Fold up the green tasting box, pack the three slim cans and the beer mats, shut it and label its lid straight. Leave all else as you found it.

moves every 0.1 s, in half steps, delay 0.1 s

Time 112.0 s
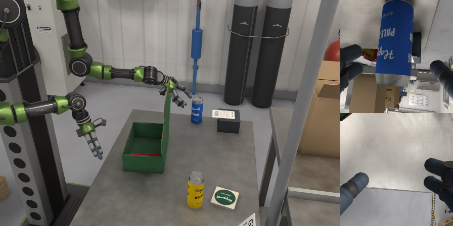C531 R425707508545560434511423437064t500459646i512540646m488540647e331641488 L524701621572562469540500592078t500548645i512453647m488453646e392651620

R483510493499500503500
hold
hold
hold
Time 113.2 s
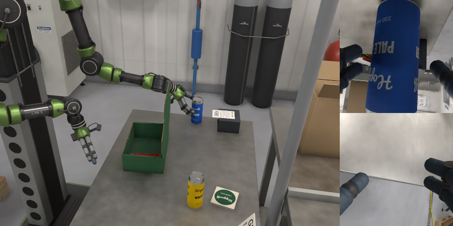C531 R423708507544560434512423438064t500459646i512540646m488540647e330640487 L535711616572562469539500592078t500548645i512453647m488453646e405650619

hold
L498500501
Lt500495500i500504500m500504500
Li500505500m500505500
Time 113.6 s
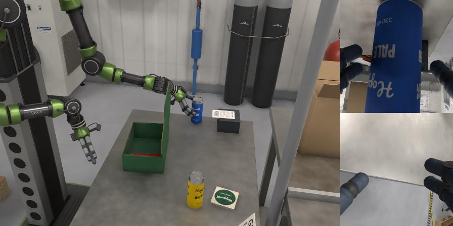C531 R423708507544560434512423438064t500459646i512540646m488540647e330640487 L536712615572562469540500592077t500548645i512454647m488453646e408650619

Lt500495500i500505500m500505500
Lt500495500i500505500m500505500
Lt500495500i500505500m500505500
Lt500495500i500505500m500505500
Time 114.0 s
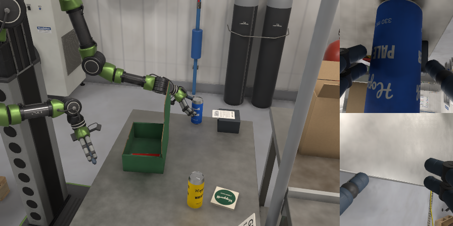C531 R423708507544560434512423438064t500459646i512540646m488540647e330640487 L536712615572562469540500592066t500542645i512459647m488459646e408650619

Lt500495500i500505500m500505500
Lt500495500i500505500m500505500
Lt500495500i500505500m500505500
Lt500495500i500505500m500505500
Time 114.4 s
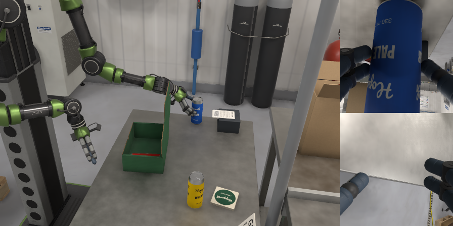C531 R423708507544560434512423438064t500459646i512540646m488540647e330640487 L536713615572562469540500592054t500536645i512465647m488464647e408650619

Lt500499500i500501500m500501500
Lt500492498i500506499m500506499
Lt500483496i500513498m500513498
Lt500477494i500517496m500518496
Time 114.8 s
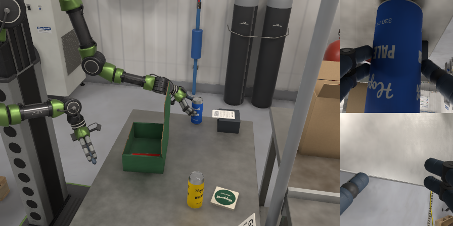C531 R423708507544560434512423438064t500459646i512540646m488540647e330640487 L536713615572562469540500592052t500534645i512466647m488465647e408650619

Li500517496
Lt500478494i500518496m500519496
hold
hold
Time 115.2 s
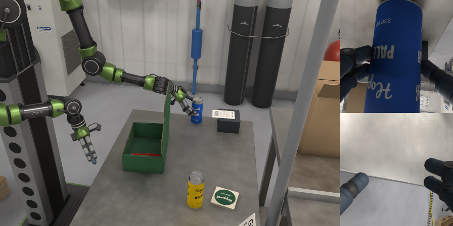C531 R423708507544560434512423438064t500459646i512540646m488540647e330640487 L536713615572562469539500592050t500534645i512467647m488465646e408650619

L496462499492498496500
L489424499480494492500
L480388496460488482500
L468374492441484473500
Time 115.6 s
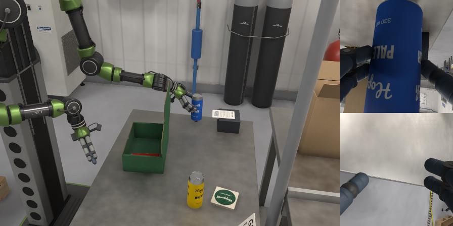C531 R423708507544560434512423438064t500459646i512540646m488540647e330640487 L536705615575558466537506593050t500533645i512467647m488465646e405650619

L454370490423478466500
L443370487414474463500
L429374484411472466500
L417376479411472473500
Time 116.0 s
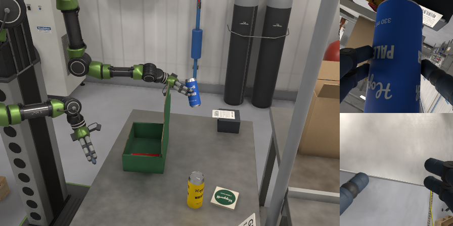C531 R423708507544560433512423438064t500459646i512540646m488540647e330640487 L528682613588524459529541586050t500534645i512467647m488465646e390651620

L406380472410470484500
L398384465412468496500
L394396455412466508500
L392412448411464519500
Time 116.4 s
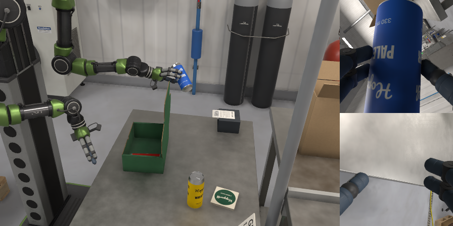C531 R423708507544560433512423438064t500459646i512540646m488540647e330640487 L509658607597496475517583553050t500534645i512467647m488466646e367649623

L392442437413462531500
L392470429417462540500
L393502420422460549500
L394526415427458554500
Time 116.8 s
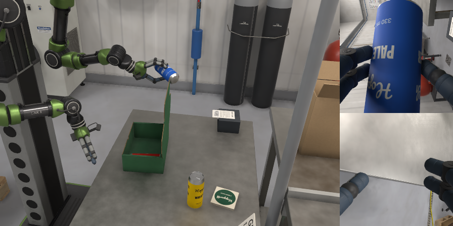C531 R423708507544560433512423438064t500459646i512540646m488540647e330640487 L492651597600507496493599511050t500534645i512467647m488466646e361647631

L401554411432454556500
L412574407435448553500
L436596403438444548500
L459610402440440541500
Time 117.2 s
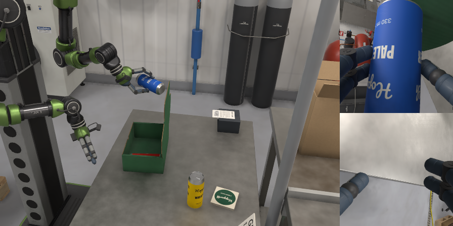C531 R423708507544560433512423438064t500459646i512540646m488540647e330640487 L474664580588545516465584458050t500534645i512467647m488466646e372649636

L485622404440440535500
L503626408438440529500
L520630420435442522500
L528628432436446517500
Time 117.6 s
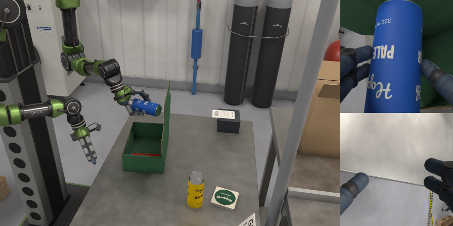C531 R423708507544560434512423438064t500459646i512540646m488540647e330640487 L473687564569568525475554420050t500534645i512467647m488466646e381651628

L529604454447458511500
L523572473462472506500
L513536489479486501500
hold
